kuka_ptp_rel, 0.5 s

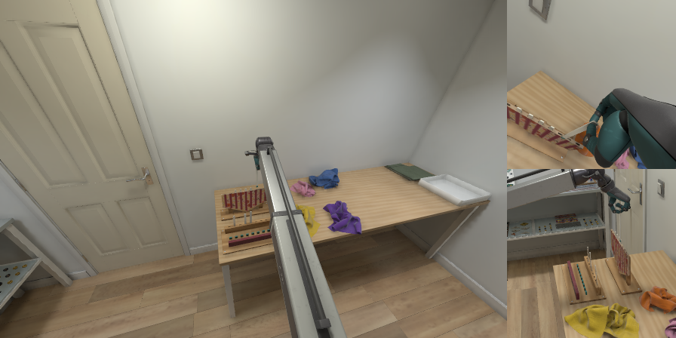R joints 7 103 297 0 -70 -1, 900 -82 1158, -7 -1 -100, 99 -9 -7, 0, tips 18 40 104, 20 52 102, 7 33 70, -7 29 64, -17 31 57. Torso joints 690. Base. Camera 42 150 1694, 83 -20 -51, -23 -97 0

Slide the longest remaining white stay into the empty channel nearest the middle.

PTP_REL {A1 -0.33, A2 -0.85, A3 5.9, A4 -0.19, A5 0.85, A6 0.34}
